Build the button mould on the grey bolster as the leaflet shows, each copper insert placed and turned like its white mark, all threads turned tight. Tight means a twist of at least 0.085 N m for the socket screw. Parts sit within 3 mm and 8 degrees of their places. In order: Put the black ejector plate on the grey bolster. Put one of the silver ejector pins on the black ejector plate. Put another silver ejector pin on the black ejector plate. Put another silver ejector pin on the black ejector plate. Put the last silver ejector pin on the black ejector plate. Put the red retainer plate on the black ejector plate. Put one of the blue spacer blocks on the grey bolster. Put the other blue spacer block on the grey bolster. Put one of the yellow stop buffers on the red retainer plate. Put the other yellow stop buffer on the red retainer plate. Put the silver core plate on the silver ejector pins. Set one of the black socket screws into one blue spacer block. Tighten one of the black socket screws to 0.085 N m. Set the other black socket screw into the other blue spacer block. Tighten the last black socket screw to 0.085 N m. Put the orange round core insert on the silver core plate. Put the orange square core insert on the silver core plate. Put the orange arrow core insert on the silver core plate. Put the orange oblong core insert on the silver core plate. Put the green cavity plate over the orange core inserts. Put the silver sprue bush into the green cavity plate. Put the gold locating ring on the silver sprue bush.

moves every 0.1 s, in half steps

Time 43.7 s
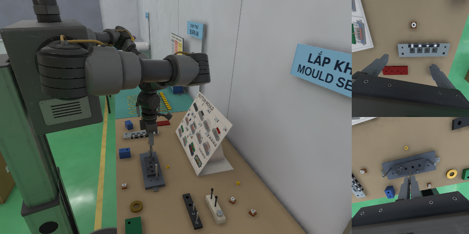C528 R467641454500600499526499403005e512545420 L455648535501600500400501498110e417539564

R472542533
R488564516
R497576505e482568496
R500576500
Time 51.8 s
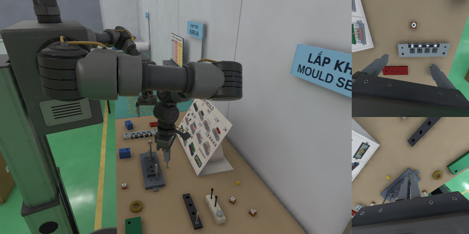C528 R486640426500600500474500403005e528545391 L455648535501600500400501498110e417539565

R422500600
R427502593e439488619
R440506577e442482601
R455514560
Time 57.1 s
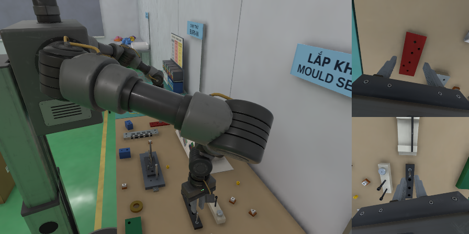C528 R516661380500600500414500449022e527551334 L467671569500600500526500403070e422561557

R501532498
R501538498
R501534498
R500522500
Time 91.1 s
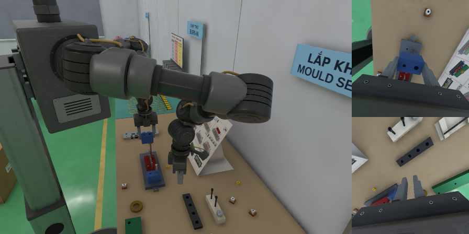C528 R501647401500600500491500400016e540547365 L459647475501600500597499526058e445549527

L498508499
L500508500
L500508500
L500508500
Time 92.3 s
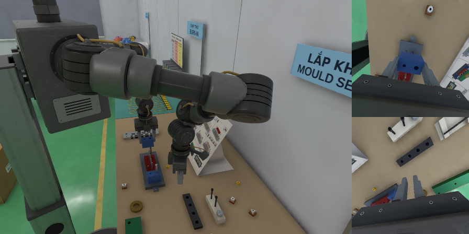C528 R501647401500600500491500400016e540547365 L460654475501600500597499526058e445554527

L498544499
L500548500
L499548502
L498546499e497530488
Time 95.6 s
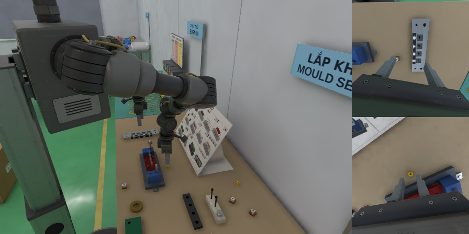C528 R486670458500600499500499400030e519565421 L443652526500600500491500600074e405551560

L480544557500454500500e456522513
L488566533500474500500
L495578516501488498500
L499572504
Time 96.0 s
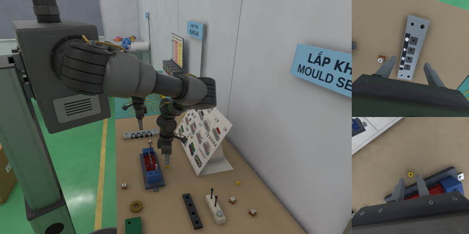C528 R486671458500600500500500400030e519566421 L441666533500600500474500597074e399558560

L500550500
L501526498
L500510500
L501502498500500500500
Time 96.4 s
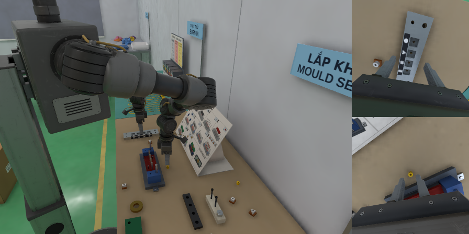C528 R486671458500600500500500400030e519566421 L441671533500600500475500597074e400563558

hold
hold
R501510498
R501520498
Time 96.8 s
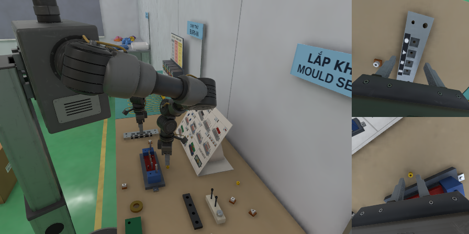C528 R486672458500600499500499400030e519566420 L441671533500600500474500597074e400563558

R501532498
R500538500
R500534500
R500522500
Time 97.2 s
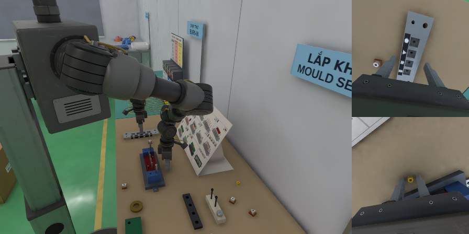C528 R486679458500600499500499400030e516571420 L441671533500600500474500597074e400563558

R500510500
hold
hold
R501500498501500498470
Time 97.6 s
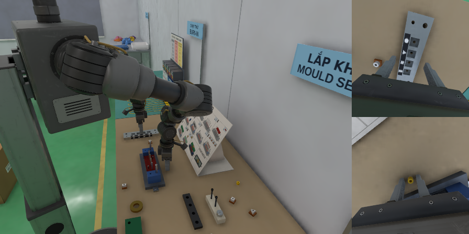C528 R486680458500600500500500400030e516572420 L441671533500600500474500597074e400563558

hold
hold
hold
hold
hold
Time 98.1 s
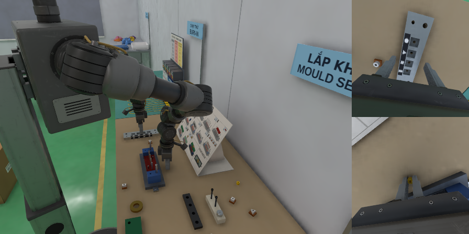C528 R486680458501600500500500400013e516572420 L441671533500600500474500597074e400563558

R500482500
R500460500e514468505
R499426502
R494400501499498502500
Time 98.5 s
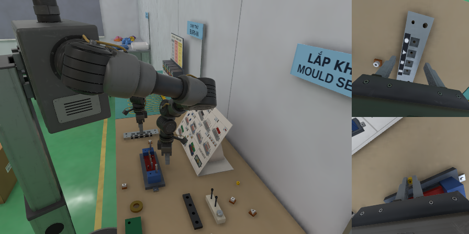C528 R486669458501600500500501400013e519566420 L441671533500600500474500597074e400563558

R481390506499492502500
R463402510499484502500
R441430516498476499500
R427460519498470499500e464472560
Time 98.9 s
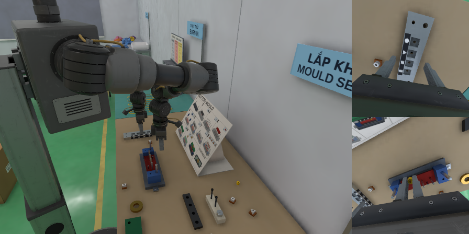C528 R477651460501600500513500401013e520554425 L441671532500600500474500597074e400563558

R430494518500472500500
R445520514500478500500
R470550508500488500500
R489566502
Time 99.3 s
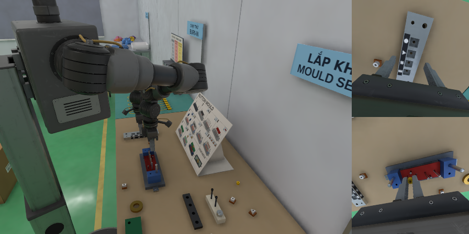C528 R467657462501600500526499403013e512557434 L441671533500600500474500597074e400563558

R498558499
R500540500
R500518500
hold
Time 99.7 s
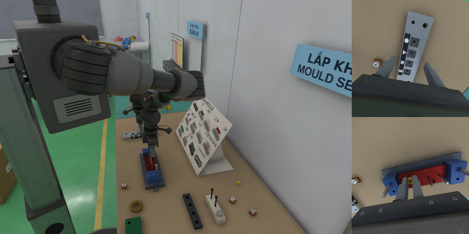C528 R467665462501600500526500403013e510564433 L441671533500600500474500597074e400563558

hold
hold
R501502498
R501504498
R498508499
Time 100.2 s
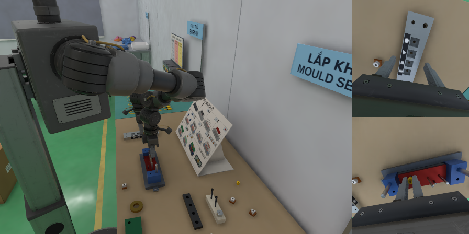C528 R468665462501600500526500403013e510564432 L441671533500600500474500597074e400563558

R500510500
R500510500
R500510500
R500510500
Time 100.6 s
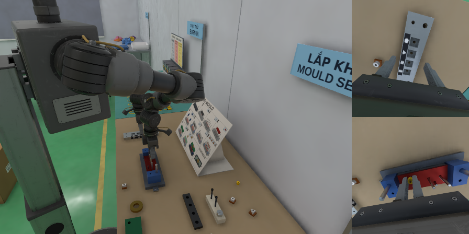C528 R467667462501600500526500403013e509565432 L441671533500600500474500597074e400563558

R500510500
R500510500
R500512500
R500510500
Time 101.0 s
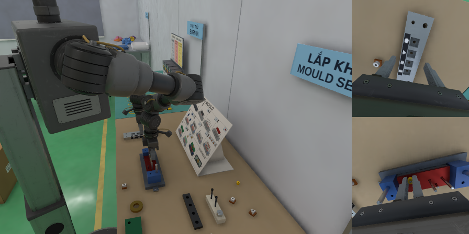C528 R468669462501600500526500403013e509567432 L441671533500600500474500597074e400563558

R498506499
hold
hold
R500500500499500502512
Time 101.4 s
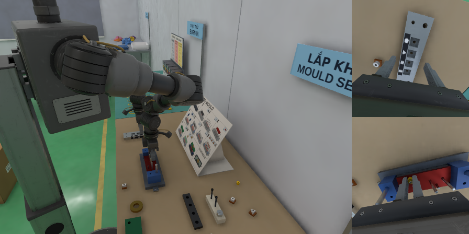C528 R467670462501600500526500403013e509567432 L441671533500600500474500597074e400563558

hold
R500500500500500500500
hold
R501492498
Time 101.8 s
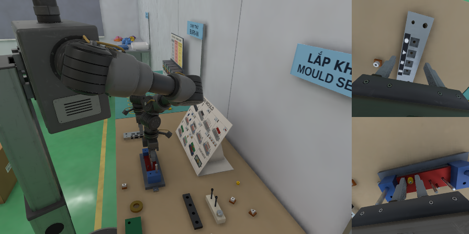C528 R467670462500600500526500403025e509567432 L441671533500600500474500597074e400563558

R501478498
R500454500
R500430500e517444510
R508422496500502500500e524438505
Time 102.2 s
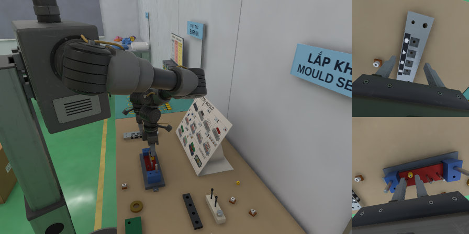C528 R468659462500600500526500403025e511561433 L441671533500600500474500597074e400563558

R520432490500506500500
R544456477500514500506
R574476463500522500500 L500498500
R598494450499530502500
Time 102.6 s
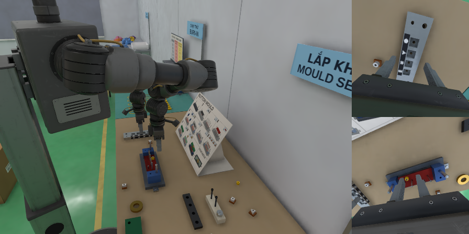C528 R479651457501600500514500401031e520553427 L441671533500600500474500597074e400563558

R613498444499536502500
R618500440500538500500
R620500441500536500500e553480397
R617500442500536500500
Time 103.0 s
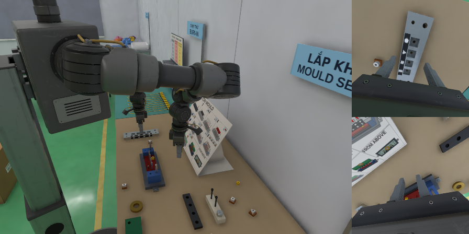C528 R504651445500600500487500401031e533550405 L441671533500600500474500597074e400563558

R618498443500538500500
R620500441498540499500
R618500443500540500500
R619500448500544500500
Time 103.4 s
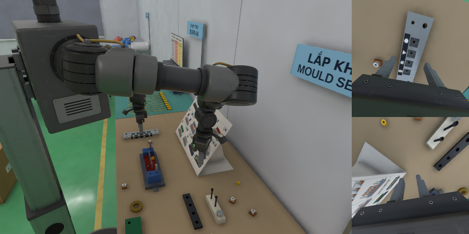C528 R529651433500600500459500409031e539547386 L441671533500600500474500597074e400563558

R619500453500548500500e509488447
R620500468500544500500
R621500490501536498500
R614500504500526497500
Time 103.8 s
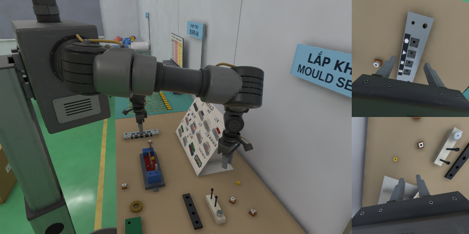C528 R554651428500600500434500425031e540546379 L441671533500600500474500597074e400563558

R591504512498516499500
R567520514498508499500
R546548511500504500500
R525570506501502498500
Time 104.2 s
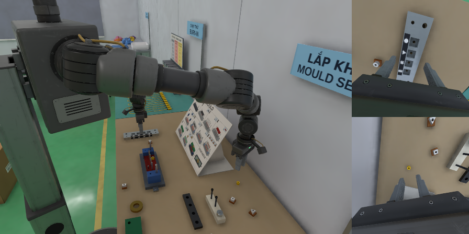C528 R567657431499600500429499429031e538551389 L441671533500600500474500597074e400563558

R510582503
R502572501
R497550500
R497528500
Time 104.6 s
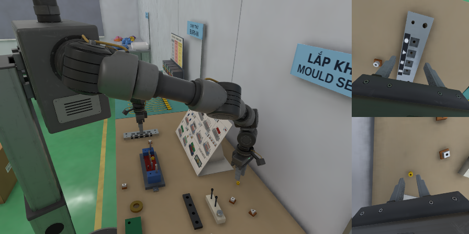C528 R568670431500600500429500429031e533562396 L441671533500600500474500597074e400563558

hold
hold
hold
R500510500
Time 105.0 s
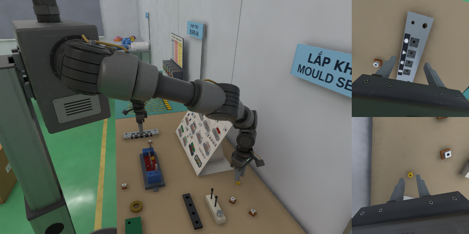C528 R568671431500600500430500429031e532563396 L441671533500600500474500597074e400563558

R499520502
R499534502
R500540500
R500534500
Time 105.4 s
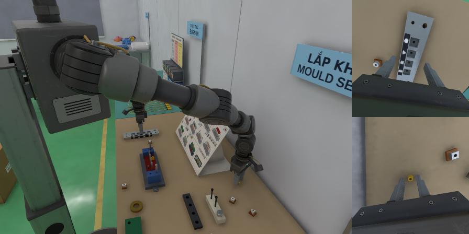C528 R568678431500600500430500429031e528569401 L441671533500600500474500597074e400563558

R500522500
hold
hold
hold
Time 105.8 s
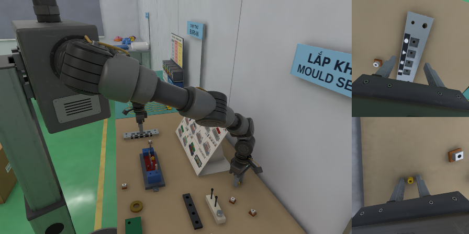C528 R568680431500600500430500429031e525573403 L441671533500600500474500597074e400563558

R500500500498500499470
hold
R499500502500500500500
hold
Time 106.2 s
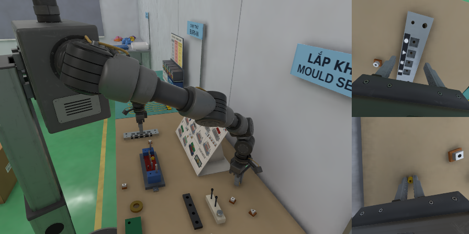C528 R568680431500600500430500429013e525573404 L441671533500600500474500597074e400563558

hold
hold
hold
hold
R500484500
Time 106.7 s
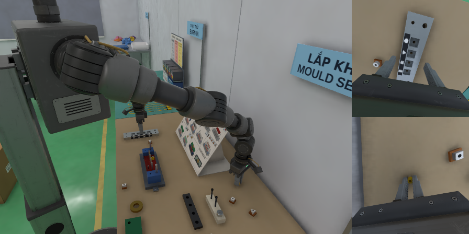C528 R568680431500600500430500429013e525573404 L441671533500600500474500597074e400563558

R500464500
R501430498
R497402498e552410442
R488386496499496502500e546402440
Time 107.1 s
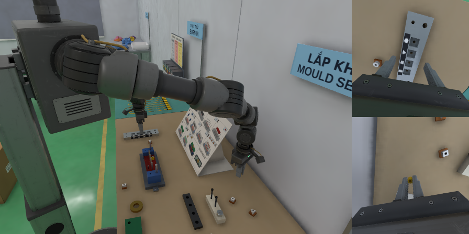C528 R568664431501600500430501429013e534560394 L441671533500600500474500597074e400563558

R473394493499490502500e537414446
R457424491499484502500e523436448
R441452486499478502500
R415478485500468503500
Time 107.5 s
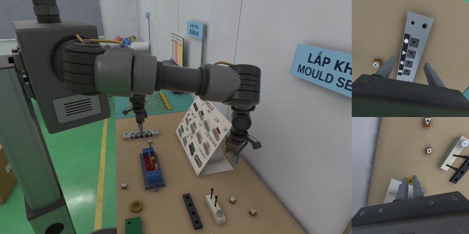C528 R558649429501600500440500420013e540546383 L441671533500600500474500597074e400563558

R392490488500458503500
R377498502499452502500
R375498518499450502500
R374502534499450502500e494504545
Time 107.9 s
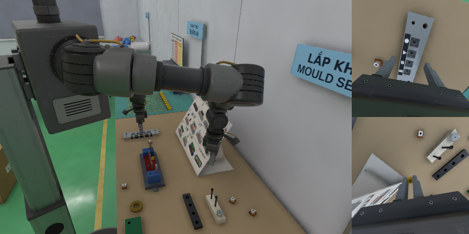C528 R533649430500600500470500404013e540544380 L441671532500600500474500597074e400563558

R377502539499454502500e491506560
R376504538500460500500e485510575
R372502533500466500500
R370502529500470500500
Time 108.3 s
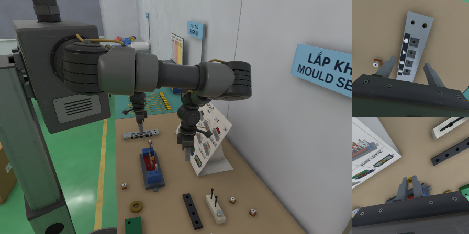C528 R506649437501600500498500400013e537546394 L441671533500600500474500597074e400563558

R370502526499474502500
R371502524499476502500
R372500523499476502500
R382500523500478500500
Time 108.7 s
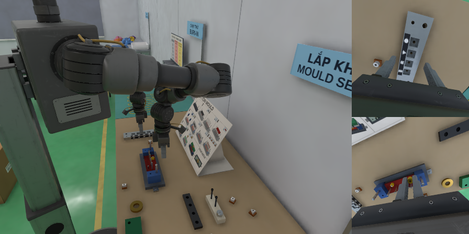C528 R479649442500600499516499401013e528552413 L441671533500600500474500597074e400563558

R394504519500480500500e438524588
R419516513500484500500e447524565
R445532507500490500500e460534538
R473552503e476546510
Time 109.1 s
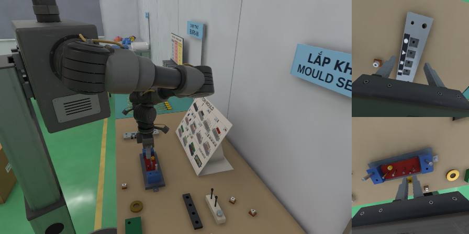C528 R464654445500600499526499403013e517558427 L441671533500600500474500597074e400563558

R490566500e484554491
R500556500502500501500e493540485
R501536498
R502516501
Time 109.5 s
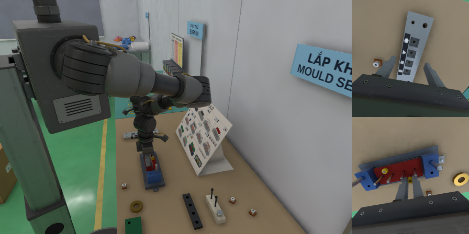C528 R464664445500600500526500403013e515566426 L441671533500600500474500597074e400563558

hold
R500500500
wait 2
R500502500
R498504499
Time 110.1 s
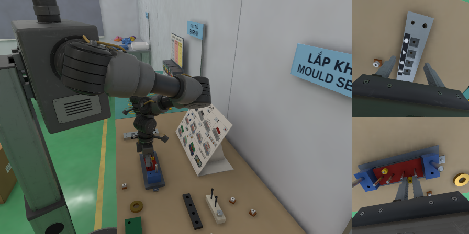C528 R464665445500600500526500403013e515567426 L441671533500600500474500597074e400563558

R500508497
R500510497
R500510500
R500510500
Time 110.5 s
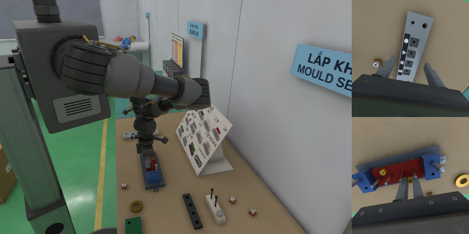C528 R464667445500600500526500403013e514568425 L441671533500600500474500597074e400563558

R500510500
R500510500
R500510500
R500512500
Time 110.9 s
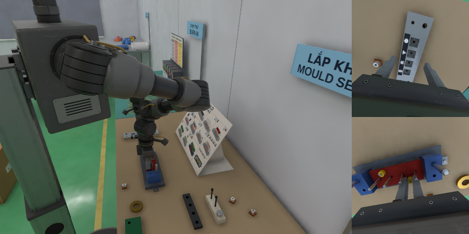C528 R464669445500600500526500403013e514570424 L441671533500600500474500597074e400563558

R500508500
R500504500
hold
hold
R500500500500500500511
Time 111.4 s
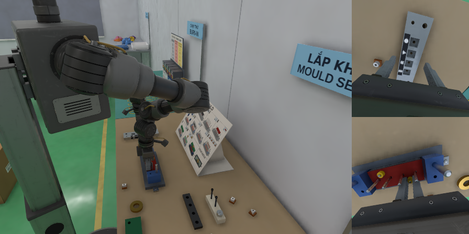C528 R464670445500600500526500403013e514571424 L441671533500600500474500597074e400563558

hold
hold
hold
R500492500
R500478500
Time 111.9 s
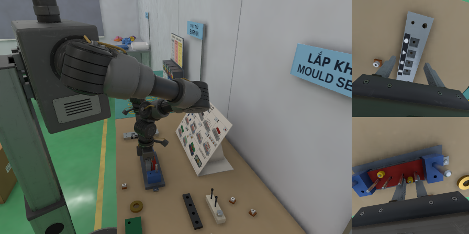C528 R464669445500600500526500403024e514571424 L441671533500600500474500597074e400563558

R500454500
R500430500
R506422495500496500500
R519434487500490500500
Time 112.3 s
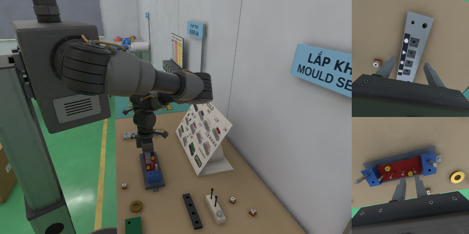C528 R464657444500600500527500404024e516562426 L441671533500600500474500597074e400563558

R542456473500482500503
R571478457500470500500e554460440
R593494444499462502500
R608498437499454502500
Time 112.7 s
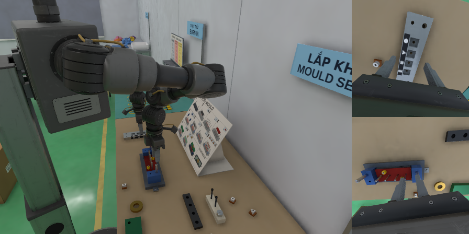C528 R477651437500600500545500411027e527553415 L441671533500600500474500597074e400563558

R611500433500452500500
R611500433500450500500
R612500431500450500500e539462375
R613498434500450500500e528466377
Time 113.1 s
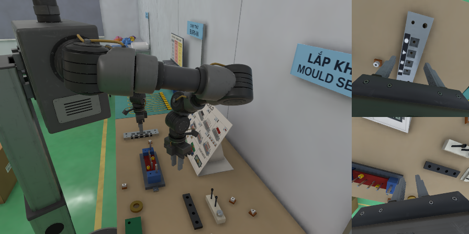C528 R501651423500600500573500432027e538547388 L441671533500600500474500597074e400563558

R609498436500452500500e515484377 L500506500
R611500433501452498500e506490380 L501514498
R603502437501454498500 L501526498
R588504448500460500500 L500536500
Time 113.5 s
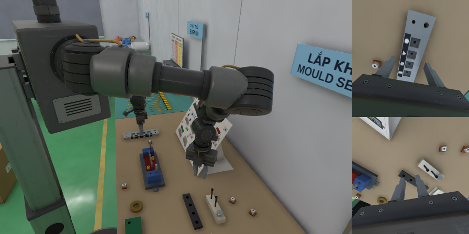C528 R524651410500600500592500460027e541543365 L441674532500600500474500597074e400565557

R562508463500472500500 L498536499
R537512480498484499500 L500528500e509512491
R517512490498492499500 L499516502500500500471
R507506498
